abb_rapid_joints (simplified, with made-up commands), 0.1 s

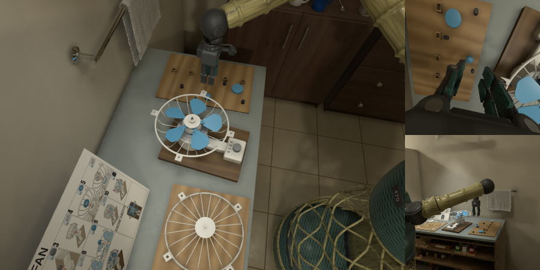R joints 120 54 51 95 -73 -76 -141, 777 -406 161, 0 1 -100, 12 99 1, 39. Torso joints 608. Base. Camera 721 311 939, 5 -50 -86, -99 -16 4
MoveAbsJ [120.2,54.4,51.3,94.7,-73.2,-75.6,-140.7], v10, fine, tool0;
g_MoveTo 38.8;
Set_torso [608.0];
Set_base [0.0,0.0,0.0];

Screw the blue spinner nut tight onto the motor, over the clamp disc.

MoveAbsJ [117.1,55.0,50.4,94.7,-75.4,-72.3,-141.0], v300, fine, tool0;
